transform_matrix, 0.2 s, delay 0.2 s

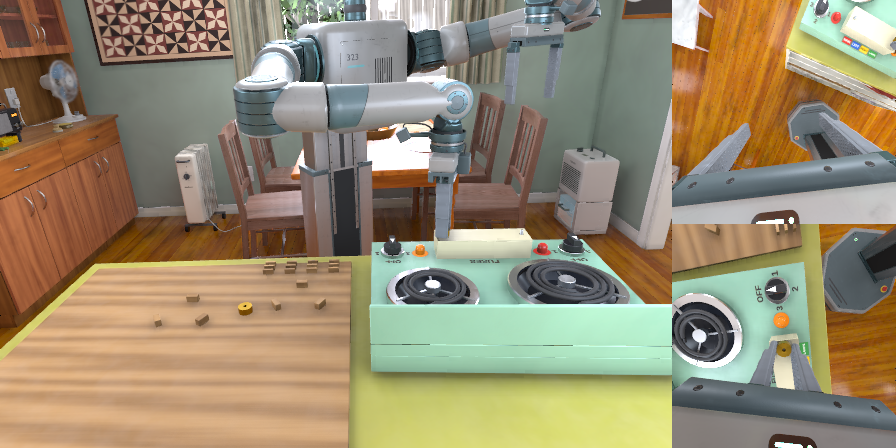R 603 -124 119, 1 -1 -100, -66 75 -1, 27. L 459 263 329, 0 0 -100, 0 -100 0, 128. Base. Camera 1249 -691 507, -82 41 -40, 47 88 -5
right matrix: -0.748 -0.663 0.007 0.603 -0.663 0.748 -0.005 -0.124 -0.001 -0.008 -1.000 0.119; gripper: 0.027
left matrix: 1.000 0.000 -0.002 0.459 0.000 -1.000 0.000 0.263 -0.002 0.000 -1.000 0.329; gripper: 0.128
base: 0.000 0.000 0.000

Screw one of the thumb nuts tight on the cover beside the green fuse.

right matrix: -0.965 0.263 0.003 0.603 0.263 0.965 -0.006 -0.124 -0.005 -0.005 -1.000 0.119; gripper: 0.021
